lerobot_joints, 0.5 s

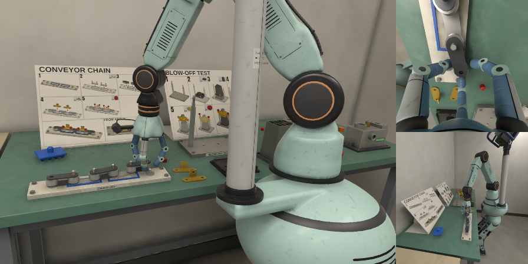R joints -45 28 122 -11 25 81, 276 294 34, 0 1 -100, 90 -44 0, 38, tips 0 -27 147, 23 13 147, -23 13 147. Torso joints 290. Base. Camera -490 492 394, 86 -40 -31, -40 -91 7
{"j1.pos": -44.7, "j2.pos": 27.8, "j3.pos": 122.1, "j4.pos": -10.8, "j5.pos": 25.1, "j6.pos": 80.7, "grip.pos": 27, "thumb_x.pos": 0.0, "thumb_y.pos": -27.3, "thumb_z.pos": 146.6, "index_x.pos": 23.3, "index_y.pos": 13.4, "index_z.pos": 146.7, "middle_x.pos": -23.0, "middle_y.pos": 13.2, "middle_z.pos": 146.8, "t1.pos": 290.4, "forward.pos": 0.0, "left.pos": 0.0, "turn_left.pos": 0.0}

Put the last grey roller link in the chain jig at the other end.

{"j1.pos": -44.9, "j2.pos": 28.0, "j3.pos": 122.1, "j4.pos": -11.0, "j5.pos": 25.0, "j6.pos": 81.0, "grip.pos": 7, "thumb_x.pos": 0.0, "thumb_y.pos": -19.6, "thumb_z.pos": 146.2, "index_x.pos": 16.2, "index_y.pos": 9.7, "index_z.pos": 146.9, "middle_x.pos": -14.3, "middle_y.pos": 8.1, "middle_z.pos": 146.9, "t1.pos": 290.4, "forward.pos": -0.1, "left.pos": 0.0, "turn_left.pos": 0.0}
